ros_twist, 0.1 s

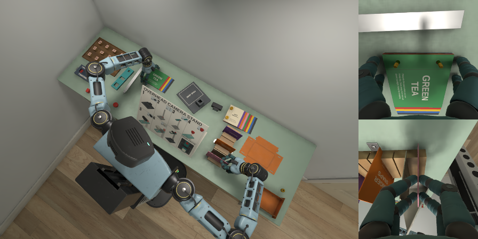R 325 -327 871, -10 56 -82, -99 -12 4, 0, tips 19 -8 132, 19 8 132, -19 8 132, -19 -8 131. L 502 407 773, -1 2 -100, 99 10 -1, 112, tips 19 73 126, 19 -73 126, -19 -73 126, -19 73 126. Base. Camera 96 -219 2009, 22 20 -95, 64 -77 -2

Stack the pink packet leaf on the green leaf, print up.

right_twist: {linear: {x: 0.010, y: -0.003, z: 0.113}, angular: {x: 0.00, y: 0.00, z: 0.00}}
right_gripper: {position: 0.000}
right_thumb: {thumb_x: 0.000, thumb_y: 0.045, thumb_z: -0.005}
right_index: {index_x: 0.000, index_y: -0.055, index_z: -0.016}
right_middle: {middle_x: 0.000, middle_y: -0.060, middle_z: -0.019}
right_ring: {ring_x: 0.000, ring_y: 0.058, ring_z: -0.016}
left_twist: {linear: {x: -0.001, y: -0.010, z: 0.115}, angular: {x: -0.01, y: -0.08, z: 0.00}}
left_gripper: {position: 0.112}
left_thumb: {thumb_x: 0.000, thumb_y: 0.000, thumb_z: 0.000}
left_index: {index_x: 0.000, index_y: 0.000, index_z: 0.000}
left_middle: {middle_x: 0.000, middle_y: 0.000, middle_z: 0.000}
left_ring: {ring_x: 0.000, ring_y: 0.000, ring_z: 0.000}
cmd_vel: {linear: {x: 0.000, y: 0.000}, angular: {z: 0.00}}
